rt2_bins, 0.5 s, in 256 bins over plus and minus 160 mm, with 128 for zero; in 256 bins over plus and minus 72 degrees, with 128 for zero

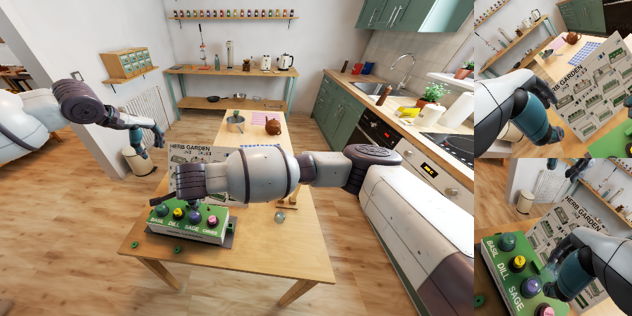R 495 217 200, 0 0 -100, 89 45 0, 40, tips 22 27 153, 34 88 155, 9 87 155. L 603 396 345, 0 0 -100, -98 20 0, 52, tips 21 -22 153, 34 -94 155, 10 -94 155. Base. Camera 161 10 714, 75 9 -65, 12 -99 0

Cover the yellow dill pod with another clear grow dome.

0 118 186 105 128 128 128 200 128 128 128 128 128 128 128 128 128 128 128 128 128 128 128 142 128 128 128 128 128 128 128 128 128 128 128 128
